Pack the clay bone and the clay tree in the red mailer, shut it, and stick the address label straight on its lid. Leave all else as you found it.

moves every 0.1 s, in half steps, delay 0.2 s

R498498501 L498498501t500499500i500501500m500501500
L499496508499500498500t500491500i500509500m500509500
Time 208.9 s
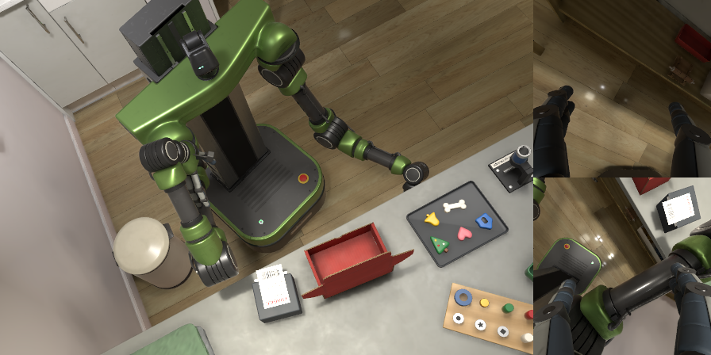C566 R396833384523594476492477403126t500425646i512574647m488574647e403839326 L554985389521591465437485424126t500575645i512426647m488426647e481938469

L497496522498500497500t500488500i500512500m500512500
L495492546495498491500t500489500i500511500m500511500
L492488575492498486500t500489500i500511500m500511500
L488486595489498483500t500489500i500511500m500511500
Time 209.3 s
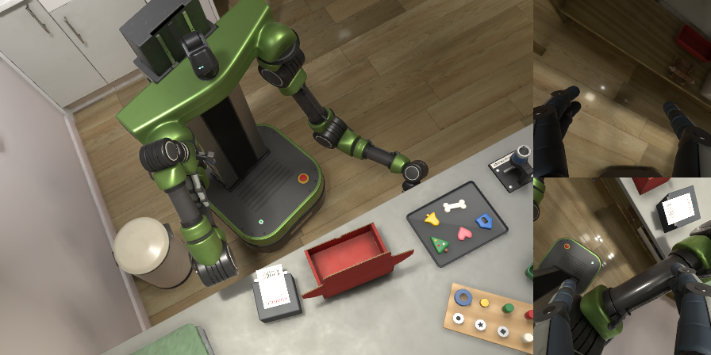C566 R396833383522594476492477403126t500425646i512574647m488574647e402839326 L553985392523590464437486424109t500564646i512438647m488438647e479940471

L487484608490496480500t500489500i500511500m500511500
R500500503 L485484612490496480500t500489500i500511500m500511500
L485482615491496479500t500489500i500511500m500511500
L485482615490496477500t500489500i500511500m500511500
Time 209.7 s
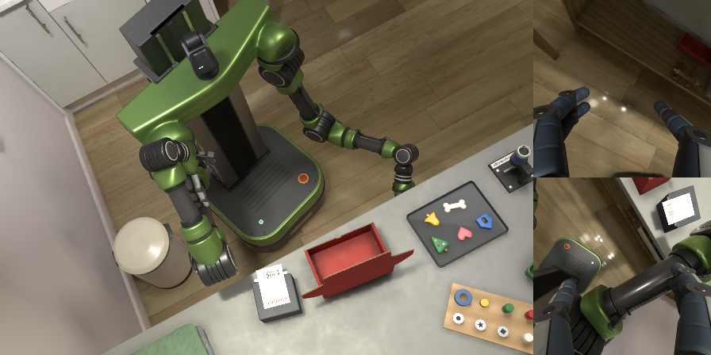C566 R396833384522594476492477403126t500425646i512574647m488574647e403839326 L552982409533585459437488423083t500551646i512451647m488451647e466945482

L485482615490496477500t500499500i500500499m500500499
L485482615490494477500t500492499i500506499m500506499
L485482615491494479500t500496500i500504500m500504500
L484484613493494478500t500495499i500505500m500505500
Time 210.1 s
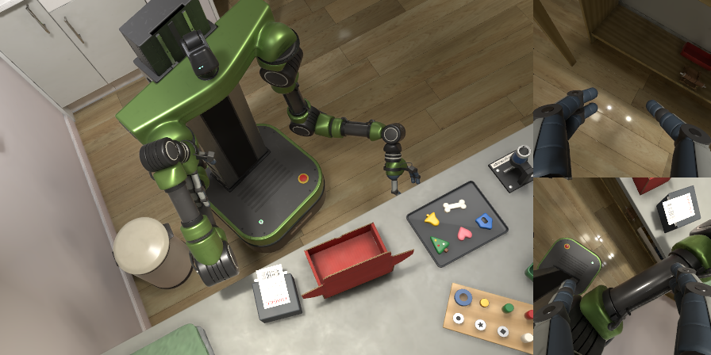C566 R396833384522594476492477403126t500425646i512574647m488574647e403839326 L549979428545577455437492422067t500542646i512458646m488458646e452947490

L484484613492494476500t500494499i500505500m500505500
L484484611492492476500t500485497i500511499m500511499
L484482608493492478500t500496500i500503500m500503500
L487484591495494481500t500505501i500498500m500498500
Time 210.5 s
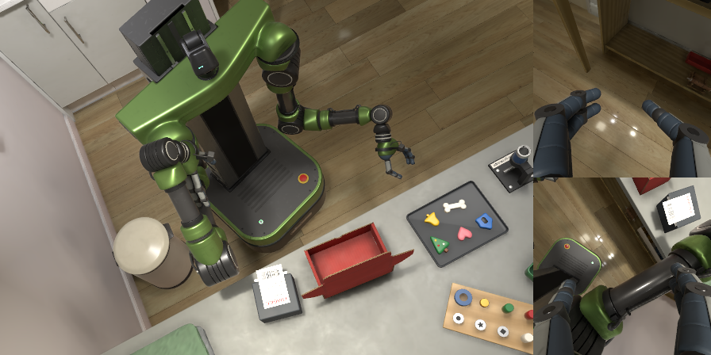C566 R396833384522594476492477403126t500425646i512574647m488574647e403839326 L547976448557568453439496421049t500532644i512466646m488466646e440947491

L490488569496496485500
L493494543497496490500
hold
L499498508
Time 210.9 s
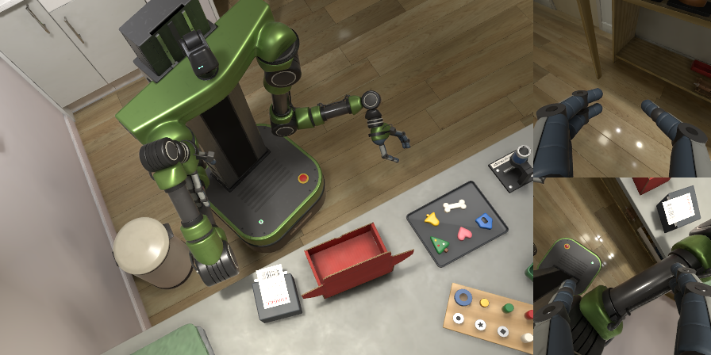C566 R396833384522594476492477403126t500425646i512574647m488574647e403839326 L545974461564561453441499419055t500537645i512465646m488465646e434946489

hold
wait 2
R498496501 L500496500
R498490501e500490500 L500490500e501490502
R498480501e500482500 L500482500e501480502
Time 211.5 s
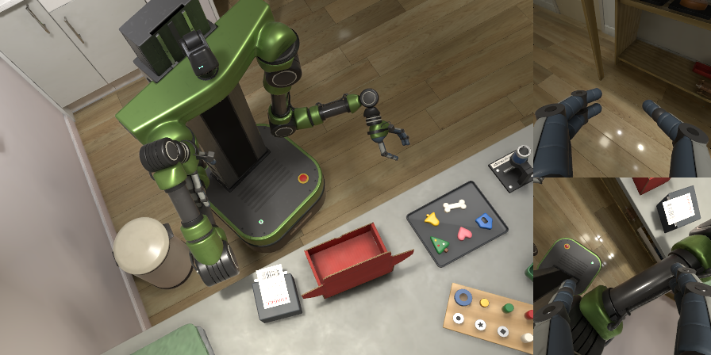C566 R396833384522594476492477403126t500425646i512574647m488574647e403839326 L545973462565560454442500418056t500537645i512464646m488464646e434946489

R497472502e500474500 L500472503e500472500
R497466502e500468500 L500466503e500464500
R500458503e503460500 L498456501e500458500
R500450503e503452500 L500450500e501452502
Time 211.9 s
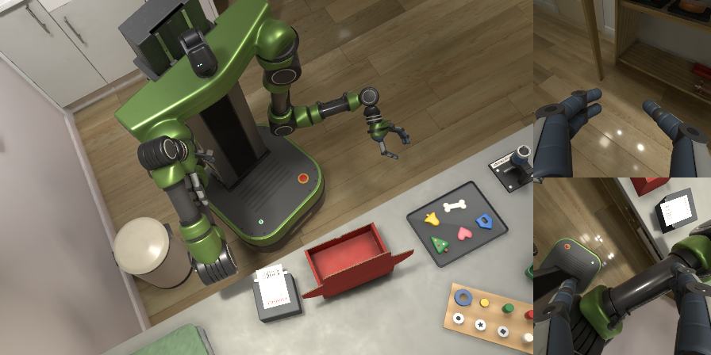C566 R396828383522594476492477403126t500425646i512574647m488574647e403835326 L545969462565560454442500418056t500537645i512464646m488464646e434942489

R500442503e501446502 L500442500e501450502
R498438501e501442502 L500438500e503448500
R498436501e501440502 L498436501e501448502
R498442501e501446502 L498442501e500448500
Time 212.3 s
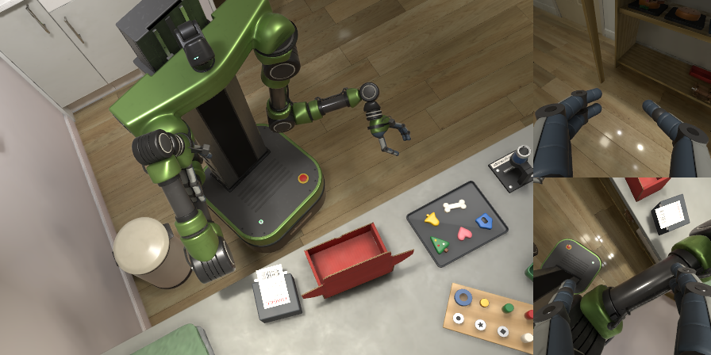C566 R396819384522594476492477403126t500425646i512574647m488574647e403826326 L545960462565560454442500418056t500537645i512464646m488464646e434934489

R498448501e501450502 L498448501e500448500
R498450501e502452499 L498450501e500448500
R498448501e502450499 L500448500e501448502
R500446503e503448500 L501446502e501448502
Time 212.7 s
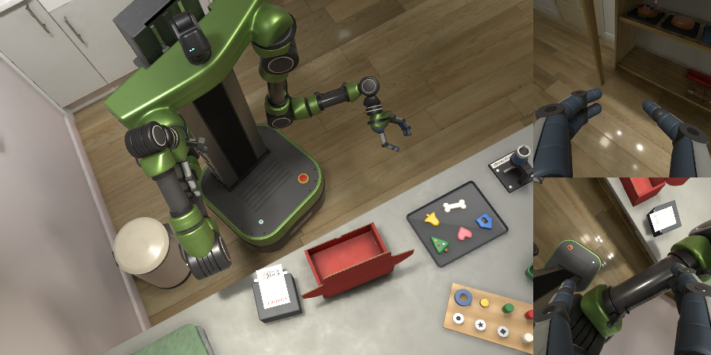C566 R396810383522594476492477403126t500425646i512574647m488574647e403816326 L545951462565560454442500418056t500537645i512464646m488464646e434925489

R500446503e503448500 L501444502e503448500
R500448503e503450500 L500446503e500448500
R498450501e500452500 L498450501e500448500
R498448501e500450500 L498448501e500448500
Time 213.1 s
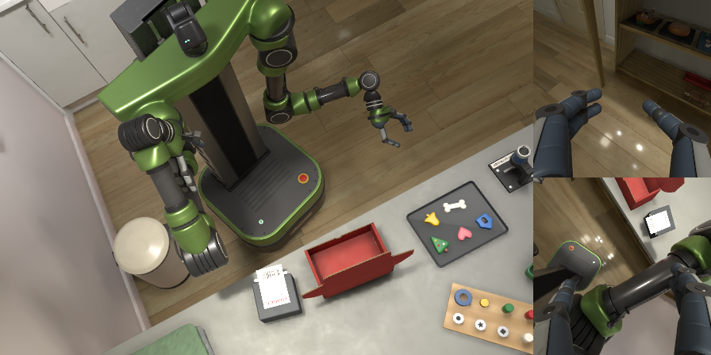C566 R396801384523594476492477403126t500425646i512574647m488574647e403807327 L545941462565560454442500418056t500537645i512464646m488464646e434916489

R497448502e500448500 L498448501e500448500
R497448502e501448502 L498448501e500448500
R500448503e503450500 L498448501e500448500
R500448503e503452500 L500450500e500448500
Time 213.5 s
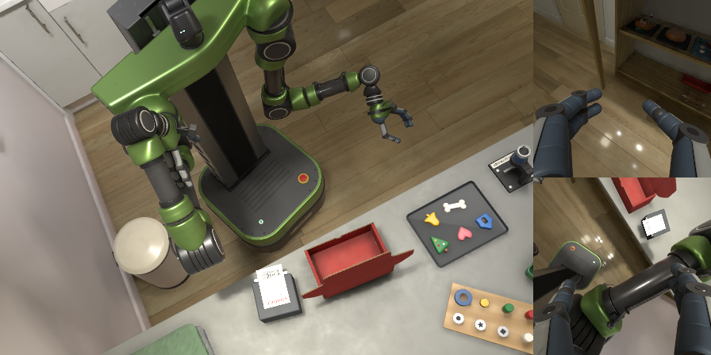C566 R396792383522594476492477403126t500425646i512574647m488574647e403798326 L545933462565560454442500418056t500537645i512464646m488464646e434907489

R500446503e503448500 L500446500e501448502
R498446501e500448500 L500446500e501448502
R498446501e500448500 L498446501e501448502
R498448501e500450500 L498448501e500448500
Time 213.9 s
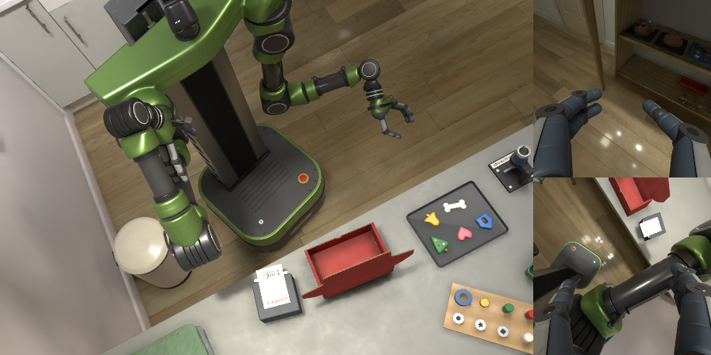C566 R396783384523594476492477403126t500425646i512574647m488574647e403790326 L545924462565560454442500418056t500537645i512464646m488464646e434898489

R498450501e503450500 L500448503e500448500
R500446503e503448500 L500446503e501448502
R498446504e503448500 L500446503e501448502
R498448504e500450500 L498448501e500448500
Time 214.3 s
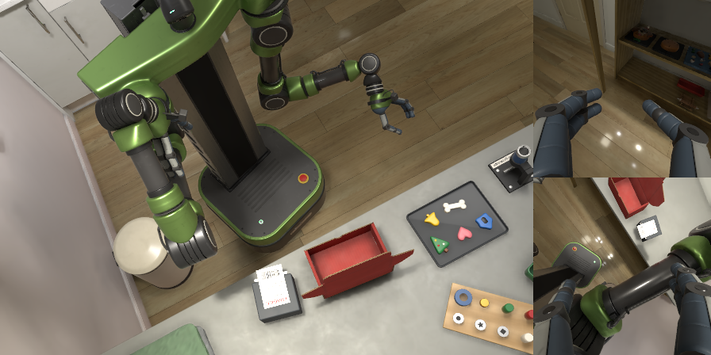C566 R396774383522594476492477403126t500425646i512574647m488574647e403781326 L545915462565560454442500418056t500537645i512464646m488464646e434889489

R497448502e500450500 L498446501e501448502
R498448501e502452499 L498448501e501448502
R498446501e503450500 L500446500e501448502
R498446501e503448500 L500446500e501448502
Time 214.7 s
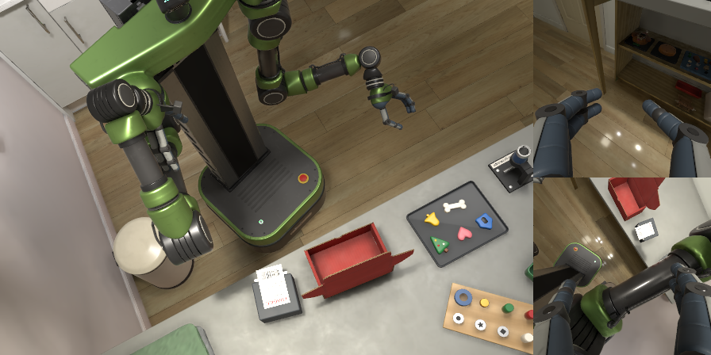C566 R396765384522594476492477403126t500425646i512574647m488574647e403772326 L545906462565560454442500418056t500537645i512464646m488464646e434880489

R500446503e503448500 L500446500e501448502
R500448503e503450500 L498446501e500448500
R498448504e503450500 L498448501e500448500
R497448502e500450500 L498448501e500448500
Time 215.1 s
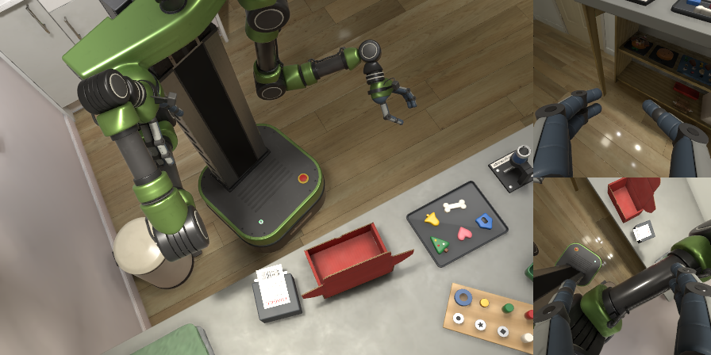C566 R396756383522594476492477403126t500425646i512574647m488574647e403763326 L545897462565560454442500418056t500537645i512464646m488464646e434871489

R497448502e500450500 L500448503e501448502
R498448501e502452499 L500448503e501448502
R498448501e503452500 L500448503e501448502
R500448503e503450500 L498448501e500448500
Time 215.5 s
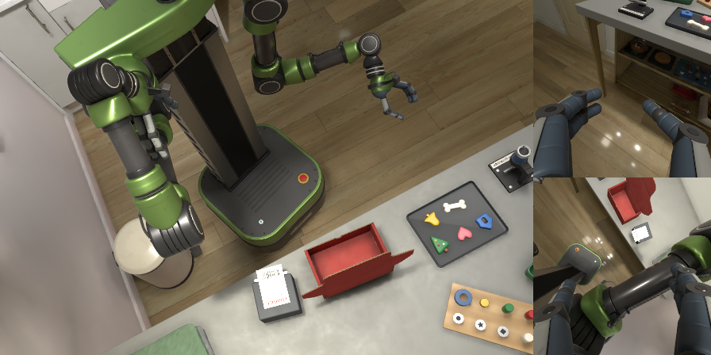C566 R396747383522594476492477403126t500425646i512574647m488574647e403754326 L545888462565560454442500418056t500537645i512464646m488464646e434862489

R500448503e503450500 L498448501e500448500
R498450504e503452500 L498450501e500448500
R497456502e502456499 L498456501e500448500
R497462502e502464499 L498464501e500452500
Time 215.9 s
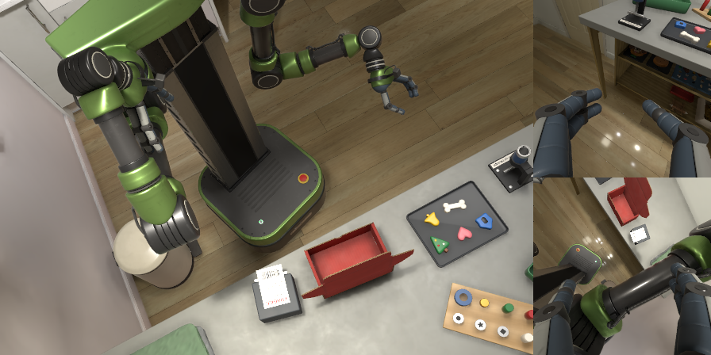C566 R396739383523594476492477403126t500425646i512574647m488574647e403745326 L545880462565560454442500418056t500537645i512464646m488464646e434854489

R498470501e502472499 L498472501e500462500
R500480503 L498480501e501476502
R500488503
L500492503
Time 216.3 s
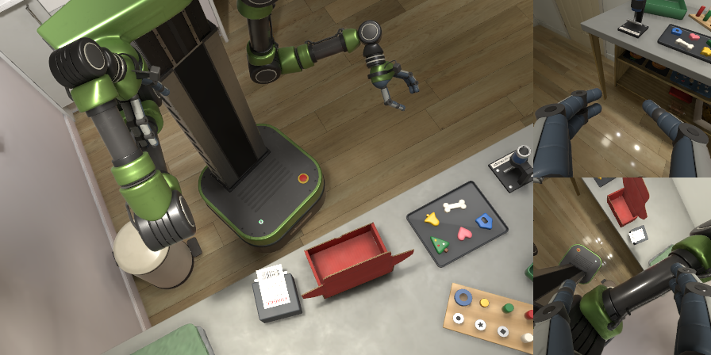C566 R396733383522594476492477403126t500425646i512574647m488574647e403740326 L545874462565560454442500418056t500537645i512464646m488464646e434847489

hold
hold
hold
L500498500
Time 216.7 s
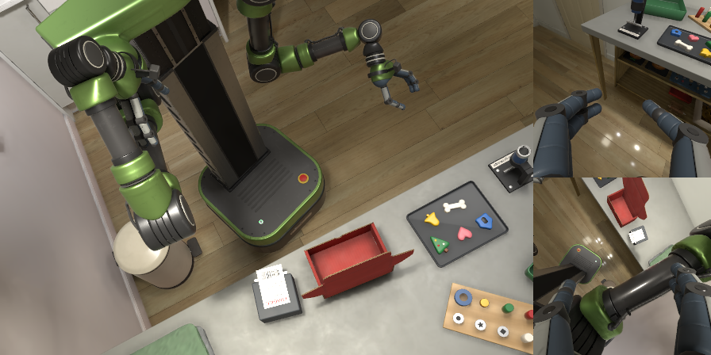C566 R396733383522594476492477403126t500425646i512574647m488574647e403739326 L545874462565560454442500418056t500537645i512464646m488464646e434846489

hold
R498496501 L498496501
R498486501e500488500 L498486501e500488500
R497470502e500472500 L498470501e500470500
R497452502e501454502 L498454501e501454502
R498440504e501442502 L500440503e503448500
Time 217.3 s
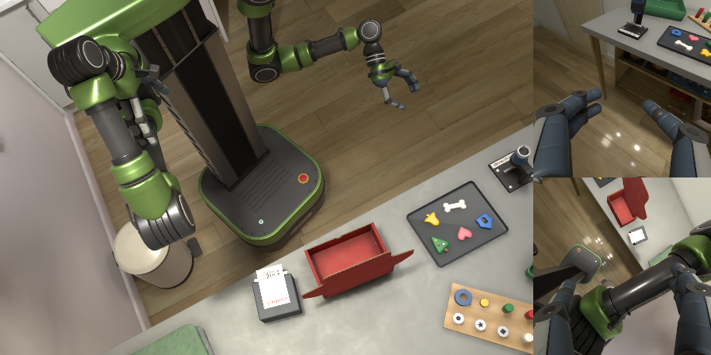C566 R396732383522594476492477403126t500425646i512574647m488574647e403737326 L545872462565560454442500418056t500537645i512464646m488464646e434844489

R498434504e502438503 L500434503e503448500
R500440503e502444503 L500438503e503448500
R500446503e503450500 L498446501e501448502
R498450501e503452500 L498448501e500448500
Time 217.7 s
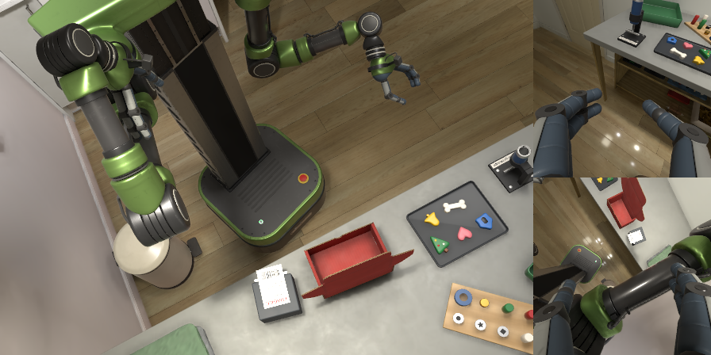C566 R396722384522594476492477403126t500425646i512574647m488574647e403727326 L545863462565560454442500418056t500537645i512464646m488464646e434836489

R498448501e500450500 L498448501e500448500
R497448502e500450500 L498448501e501448502
R497452502e502454499 L498452501e500448500
R498464504e504464499 L498464501e500452500
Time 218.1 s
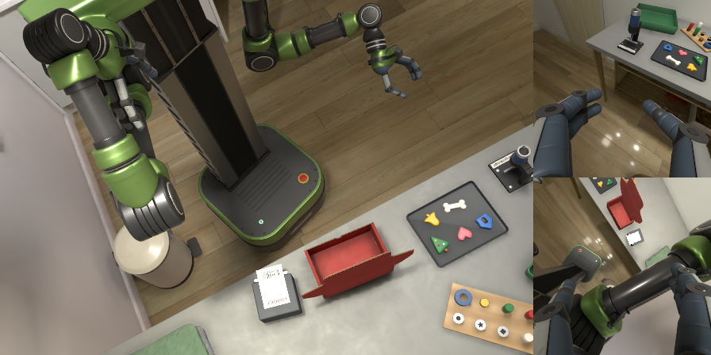C566 R396713383522594476492477403126t500425646i512574647m488574647e403718326 L545854462565560454442500418056t500537645i512464646m488464646e434827489

hold
hold
hold
hold
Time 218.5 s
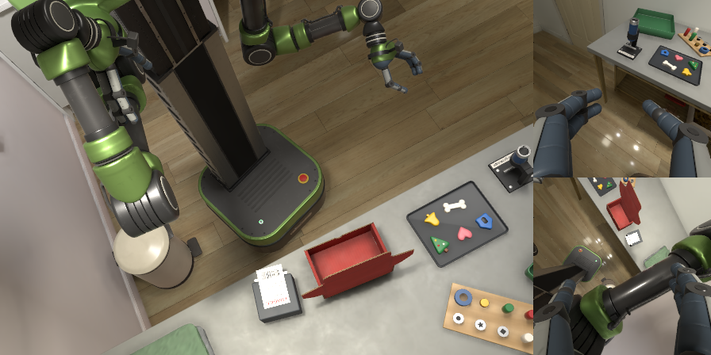C566 R396707384522594476492477403126t500425646i512574647m488574647e403714326 L545848462565560454442500418056t500537645i512464646m488464646e434821489

B501501498
B503505490
L500498503 B508511476
B513517461
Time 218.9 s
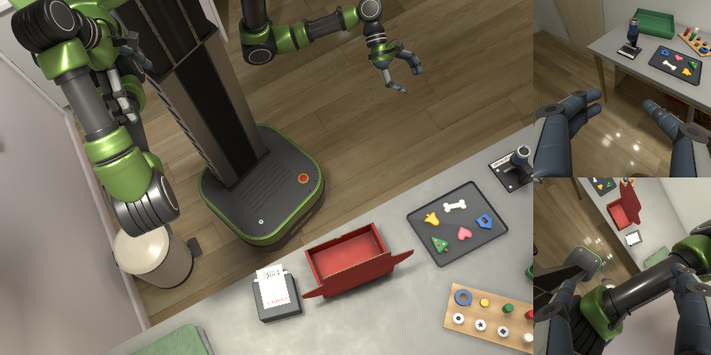C566 R396707383522594476492477403126t500425646i512574647m488574647e402714326 L545848461565560453442500419056t500537645i512464646m488464646e435821489

B518523449
B521527439
B524530432
B525531429
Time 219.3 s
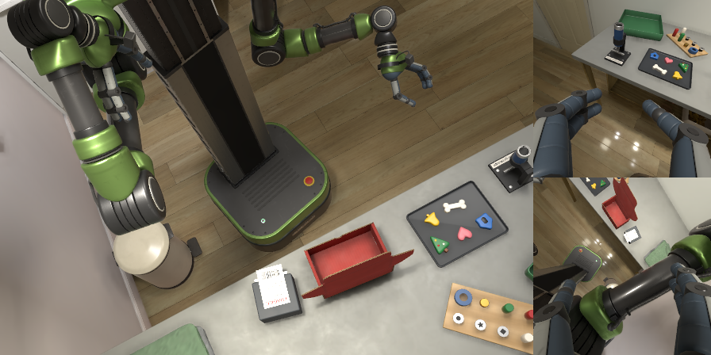C566 R395707385519594473479477405126t500425646i512574647m488574647e394714328 L553848443558560445432500427056t500537645i512464646m488464646e450821483

B525530430
B524528433
B521526440
B517522450
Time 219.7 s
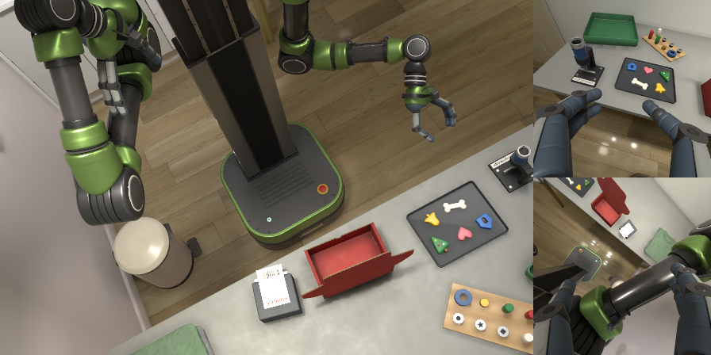C566 R396707388513594469459477412126t500425646i512574647m488574647e381714332 L563848410545560434418499443056t500537645i512464646m488464646e469821472

B512516463
B508510477
hold
hold
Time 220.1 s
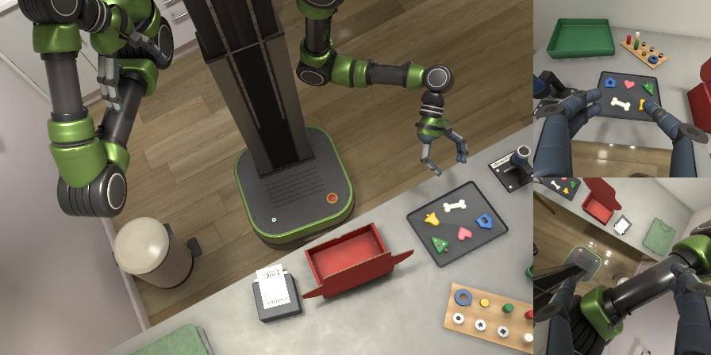C566 R397707389508594468447477418126t500425646i512574647m488574647e374713336 L565849388535560428411499455056t500537645i512464646m488464646e479821464

Rt500501500i500499500m500499500 Lt500499500i500501500m500501500 B500500500
R497500502502500499500t500509500i500491500m500491500 Lt500491500i500509500m500509500
R503500498509498498500t500512500i500488500m500488500 Lt500488500i500512500m500512500
R507504492529490498500t500511500i500489500m500489500 Lt500498500i500501500m500501500
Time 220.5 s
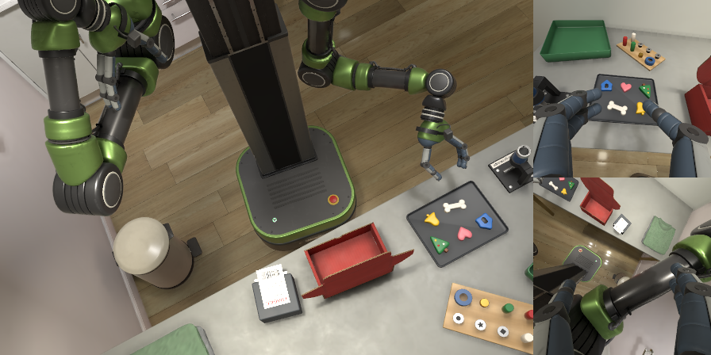C566 R395707390508594468447477419126t500426646i512573647m488573647e374714336 L564848387535560428410500456055t500537645i512465646m488465646e479821464

R507506487552482498500t500510499i500490499m500490499 Lt500489498i500508499m500508499
R506512475580474499500t500511500i500489500m500489500 Lt500498500i500501500m500501500
R508518464601468500500t500511500i500489500m500489500 Lt500489497i500508498m500508498
R512526453614462503500t500512500i500488500m500488500 Lt500500501i500502501m500502501
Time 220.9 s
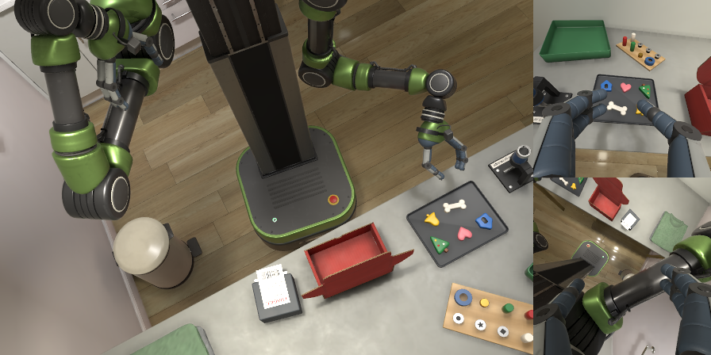C566 R397708388511599488452494412099t500441646i512557647m488557647e379728334 L564848387535560428410500456035t500526645i512474646m488474646e479821464

R516534445618460505500t500511500i500489500m500489500 Lt500495499i500504500m500504500
R522542440619458507500t500511500i500489500m500489500 Lt500489497i500509498m500509498
R526550439620458509500t500502500i500498500m500498500 Lt500503501i500499501m500499501
R528558438620458511500t500511498i500491499m500491499 Li500497501m500497501
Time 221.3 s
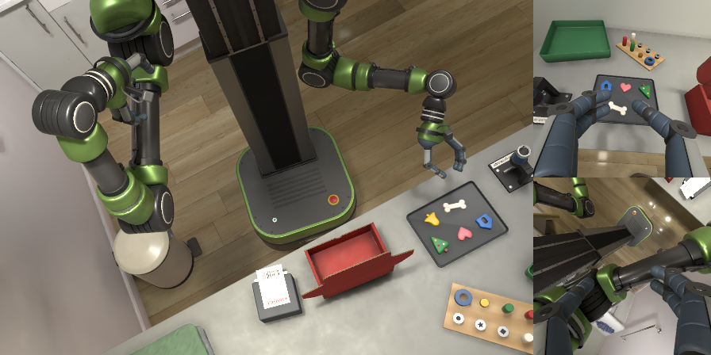C566 R398712381504585553471552420071t500455646i512544647m488544647e392764342 L564848386535560428410500456026t500521644i512478646m488478646e479821464

R530568437618460513500t500502500i500499500m500499500
R530576437619460514500t500512498i500491499m500491499
R530582437619462514500t500501500i500499500m500499500
R527586436621462516500t500499500i500499500m500499500
